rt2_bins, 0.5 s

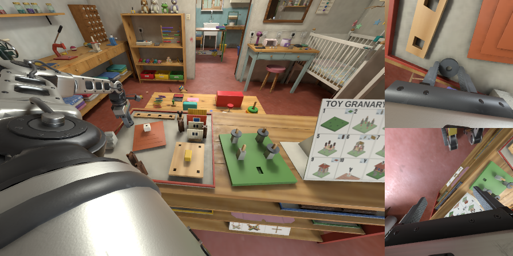R 343 -212 385, 0 0 -100, 0 100 0, 110. L 253 684 18, 0 0 -100, -60 -80 -1, 44. Base. Head 43 43. Camera 100 57 480, 53 50 -68, 69 -73 0

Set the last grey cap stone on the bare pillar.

0 128 128 128 128 128 128 0 135 111 169 128 128 128 175 128 128 128 128 128
